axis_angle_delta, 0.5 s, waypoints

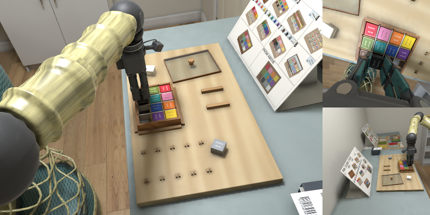R 587 -192 98, 0 0 -100, -17 -99 0, 32. Camera 499 -866 691, 15 69 -71, 95 -30 -10

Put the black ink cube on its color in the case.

position: 0.0 0.0 -0.6; rotation: 0.68 -0.37 -0.63 0.7; gripper: 0.1
